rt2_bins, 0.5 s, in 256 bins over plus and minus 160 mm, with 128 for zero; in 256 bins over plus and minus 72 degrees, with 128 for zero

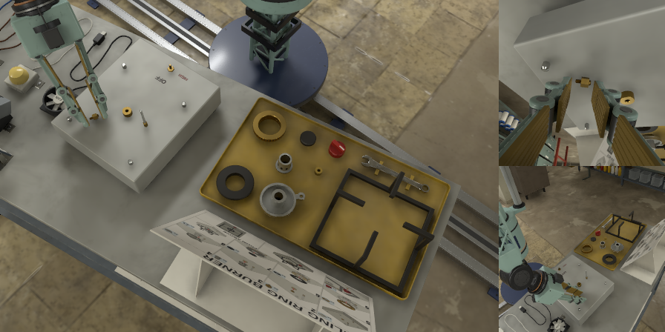R 796 68 895, 21 54 -81, -94 35 0, 32. Camera 1026 701 1833, -34 -26 -90, -64 77 2

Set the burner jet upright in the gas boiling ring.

0 123 129 139 120 125 133 220
